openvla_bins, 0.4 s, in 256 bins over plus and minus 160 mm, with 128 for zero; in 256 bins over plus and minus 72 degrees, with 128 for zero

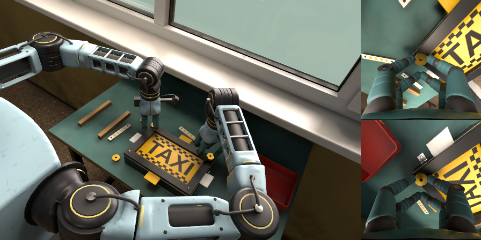R 91 102 823, -9 69 72, -93 19 -30, 18, tips 19 -17 130, 19 18 130, -19 5 126, -19 -5 125. L -106 15 879, -10 69 72, 13 73 -68, 18, tips 19 17 130, 19 -17 130, -19 -5 126, -19 4 126. Base. Camera 731, 10 -69 -72

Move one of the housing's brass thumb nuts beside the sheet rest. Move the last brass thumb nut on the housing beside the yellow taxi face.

121 135 120 136 65 63 8 127 126 129 128 130 131 128 131 130 128 125 130 136 135 122 137 65 64 8 128 132 131 128 122 134 128 122 133 128 134 133 128 128 128
